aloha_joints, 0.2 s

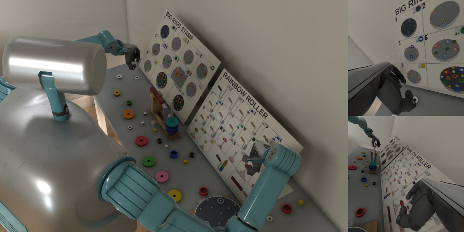R joints 29 38 8 104 69 -96 -7, 472 -318 974, -14 27 -95, 89 46 0, 12, tips 17 28 106, 17 67 107, 6 43 74. L joints 66 45 -62 61 56 -44 49, 669 384 876, 13 -28 -95, -91 -42 0, 12, tips 18 -28 107, 17 -66 107, 6 -44 75. Torso joints 310. Base. Camera -254 -628 1975, 53 45 -72, 66 -75 1
[1.145, 0.787, -1.086, 1.062, 0.973, -0.775, 0.855, 0.13, 0.018, -0.028, 0.107, 0.017, -0.066, 0.107, 0.006, -0.044, 0.075, 0.511, 0.655, 0.135, 1.817, 1.196, -1.683, -0.123, 0.13, 0.017, 0.028, 0.106, 0.017, 0.067, 0.107, 0.006, 0.043, 0.074, 0.310, 0.000, 0.000, 0.000]

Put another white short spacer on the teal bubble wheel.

[1.145, 0.787, -1.086, 1.061, 0.972, -0.775, 0.855, 0.13, 0.018, -0.028, 0.106, 0.017, -0.067, 0.107, 0.006, -0.044, 0.075, 0.359, 0.706, 0.282, 1.824, 1.238, -1.654, -0.183, 0.13, 0.017, 0.028, 0.106, 0.017, 0.067, 0.107, 0.006, 0.043, 0.074, 0.310, 0.000, 0.000, 0.000]
